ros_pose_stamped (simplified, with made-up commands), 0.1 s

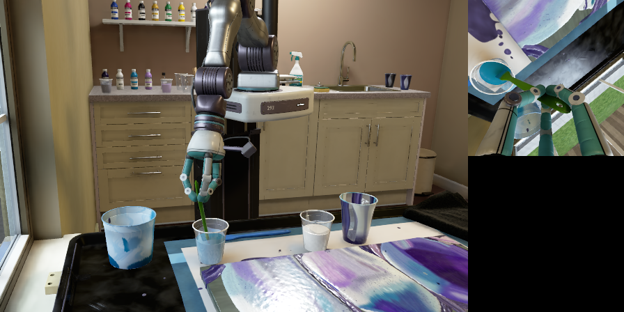R 364 -415 175, 26 -30 -92, 9 -94 33, 4, tips 0 -8 122, 6 3 121, -9 5 122. Camera 1030 -833 455, -78 58 -24, 59 80 2
pose: {position: {x: 0.3637, y: -0.4148, z: 0.1749}, orientation: {x: 0.977, y: 0.067, z: 0.120, w: 0.161}}
gripper: {position: 0.0036}
thumb: {thumb_x: 0.0000, thumb_y: -0.0079, thumb_z: 0.1220}
index: {index_x: 0.0060, index_y: 0.0035, index_z: 0.1213}
middle: {middle_x: -0.0092, middle_y: 0.0053, middle_z: 0.1223}

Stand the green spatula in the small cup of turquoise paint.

pose: {position: {x: 0.3637, y: -0.4147, z: 0.1753}, orientation: {x: 0.977, y: 0.067, z: 0.120, w: 0.161}}
gripper: {position: 0.0061}
thumb: {thumb_x: -0.0020, thumb_y: 0.0070, thumb_z: 0.1130}
index: {index_x: -0.0080, index_y: -0.0025, index_z: 0.1129}
middle: {middle_x: 0.0099, middle_y: -0.0097, middle_z: 0.1073}
